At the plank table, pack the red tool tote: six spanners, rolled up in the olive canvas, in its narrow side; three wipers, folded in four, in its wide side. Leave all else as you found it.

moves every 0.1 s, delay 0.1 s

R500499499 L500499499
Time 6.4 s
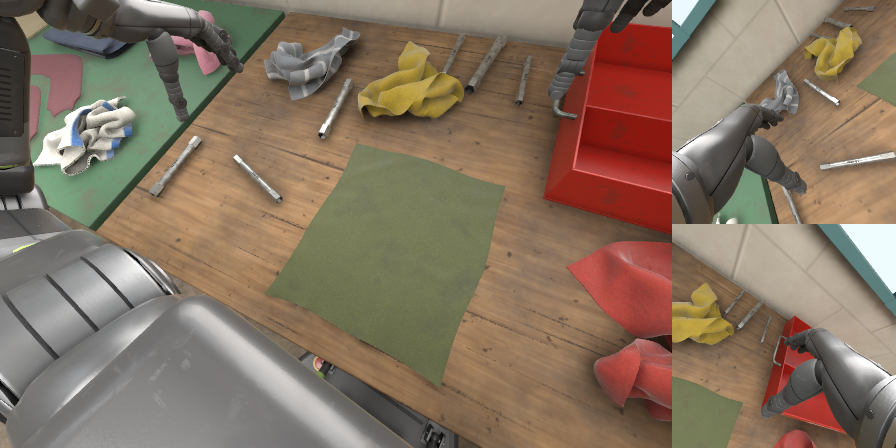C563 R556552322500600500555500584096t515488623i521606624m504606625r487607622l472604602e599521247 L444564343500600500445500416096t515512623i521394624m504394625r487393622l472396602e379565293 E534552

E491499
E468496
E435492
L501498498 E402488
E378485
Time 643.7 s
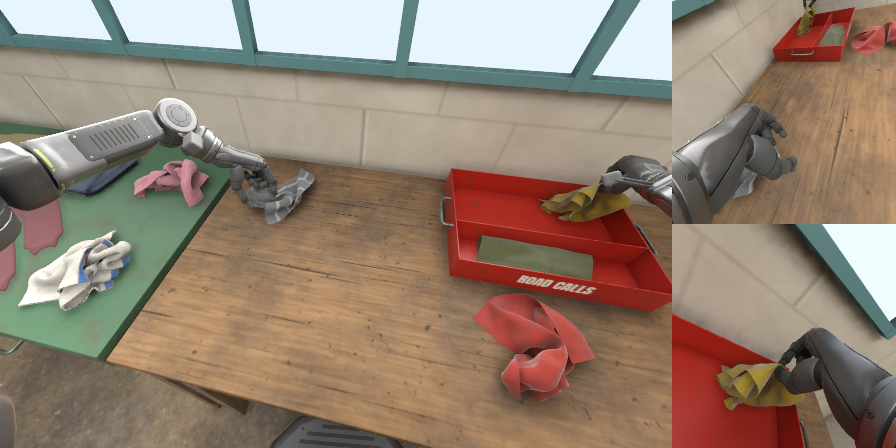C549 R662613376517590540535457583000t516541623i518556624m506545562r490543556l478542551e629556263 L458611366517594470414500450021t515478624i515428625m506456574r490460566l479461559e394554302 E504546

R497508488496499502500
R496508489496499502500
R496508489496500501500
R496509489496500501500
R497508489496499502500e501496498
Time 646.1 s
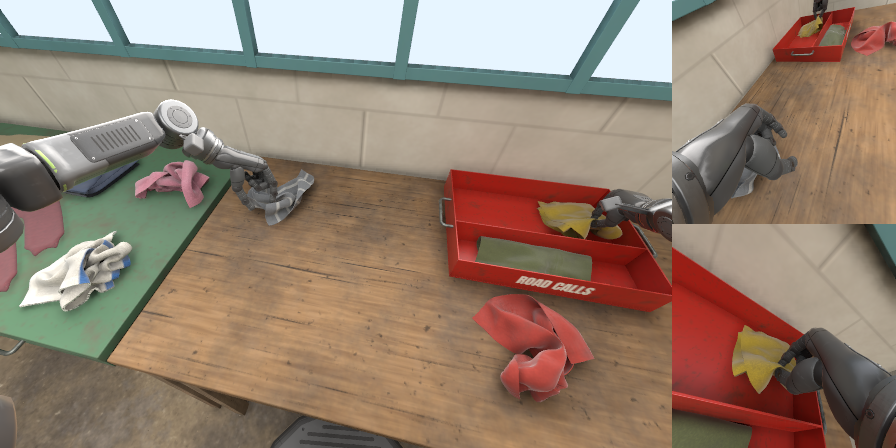C549 R659627362509597522536476590000t515541623i516556624m506545562r490543556l478542551e631555259 L458611366517594470414500450021t515478624i515428625m506456574r490460566l479461559e394554302 E504546

R499499497t500497500i500499500m500498507r500498506l501499503
Rt500491501i499505501m500497509r500498509l501498507
Rt500491501i499506501m500499508l501498507
R498498498t500490501i499509501m500500505r500500504
Rt500496500i499504500r500500502
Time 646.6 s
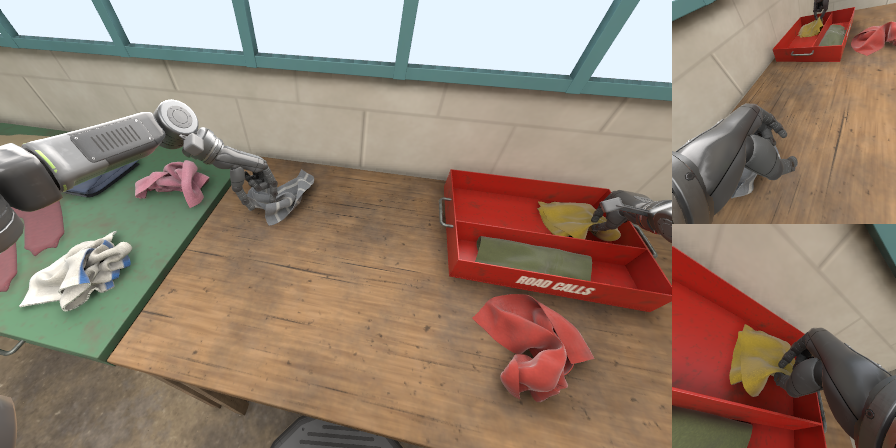C549 R659627361509597522536476590002t515534624i516560625m506543571r490540564l479539557e631555258 L458611366517594470414500450021t515478624i515428625m506456574r490460566l479461559e394554302 E504546

R499497498499500501500t500495500i499505500m500501502
R499497497t500497500i500502500
R498496497t500496500i500504500
R498495495499500500500i500503500
R498493494t500497500i500503500
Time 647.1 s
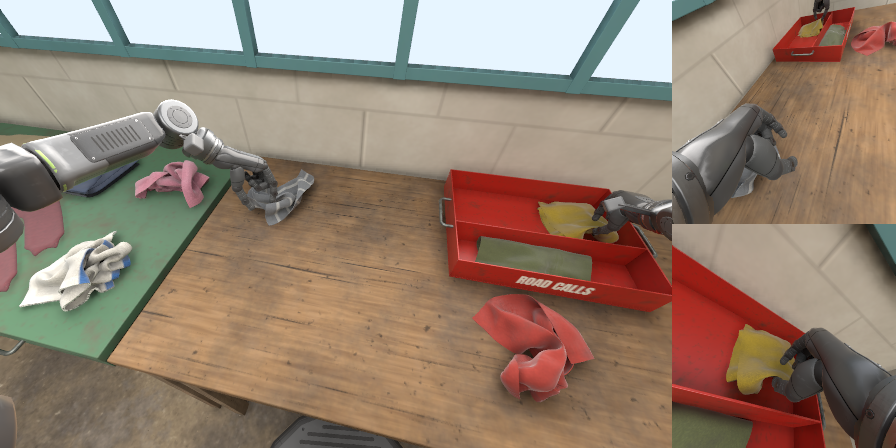C549 R659627360508597521537477590013t515527624i515566625m507544575r490540566l479539559e632554257 L458611366517594470414500450021t515478624i515428625m506456574r490460566l479461559e394554302 E504546

R498492493
R496490492499500500500
R495488492
R494486492
R492484492
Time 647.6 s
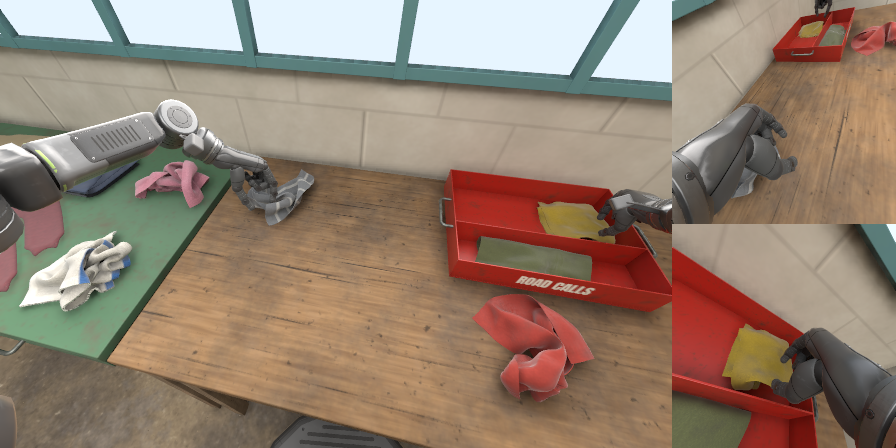C549 R657623357508598519537479591018t515524624i515569625m507544575r490540566l479539559e633553253 L458611366517594470414500450021t515478624i515428625m506456574r490460566l479461559e394554302 E504546

R490482492
R488480492
R486479492
R483478493
R480477493500501501500
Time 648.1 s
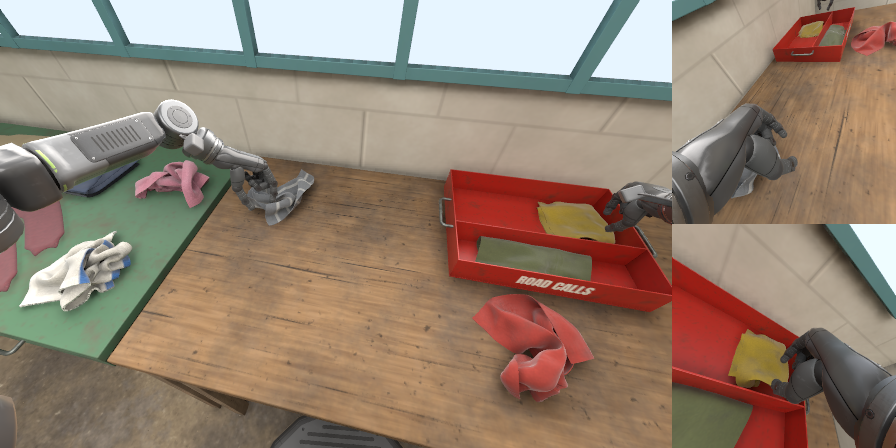C549 R652614353508598519537479591018t515524624i515569625m507544575r490540566l479539559e635551246 L458611366517594470414500450021t515478624i515428625m506456574r490460566l479461559e394554302 E504546

R479476493
R481477494
R483481494
R488486496
R492491497
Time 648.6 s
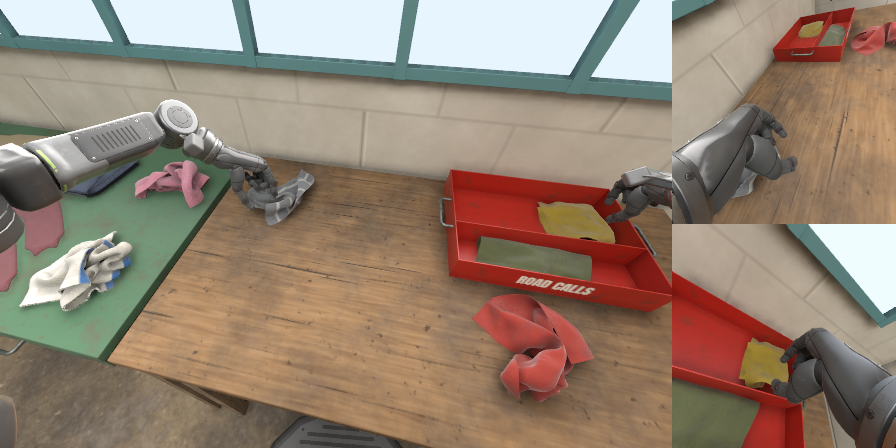C549 R643603350508598520538479590018t515524624i515569625m507544575r490540566l479539559e636550241 L458611366517594470414500450021t515478624i515428625m506456574r490460566l479461559e394554302 E504546

hold
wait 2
R499498499
hold
L498501500501498500500
L498503502503496500500t501499500i500501500
